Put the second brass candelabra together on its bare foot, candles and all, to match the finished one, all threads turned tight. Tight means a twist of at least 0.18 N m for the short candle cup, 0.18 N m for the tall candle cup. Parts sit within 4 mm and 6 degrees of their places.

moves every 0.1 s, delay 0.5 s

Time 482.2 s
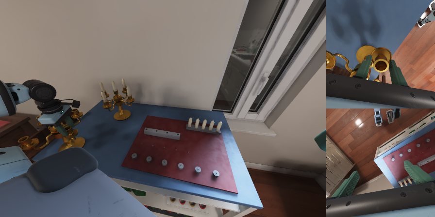C536 R562530263501600501413500550110e616512223 L385601340497600503522504403043e361527268 E530536

L500500500500500500460
L500500500500500500460
L500500500500500500465
hold
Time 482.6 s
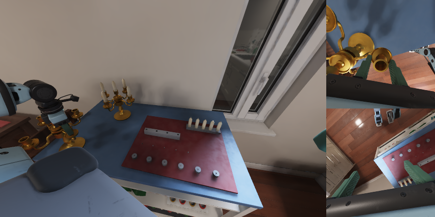C536 R562530263501600501413500550110e616512223 L385601340496600503574505433043e361526268 E530536

L500500500500503500500
L500500500500521500500e499504499
L500500500499542501500
L500500501498552501500
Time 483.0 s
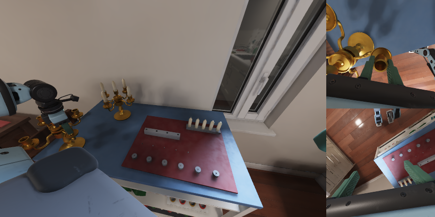C536 R562530263501600501413500550110e616512223 L385601340496600503574505433030e361526269 E530536

L500500501498554501500
L499501501498554501500e499506501
L499501500498554501500
L499500501498554501500
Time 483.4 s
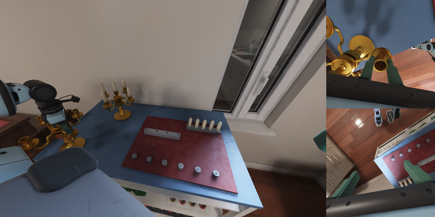C536 R562530263501600501413500550110e616512223 L385601340496600503558505418030e361527268 E530536

L499500501498554501500
L499501501498555501500e499505501
L499501501498555502500
L499501501498554502500
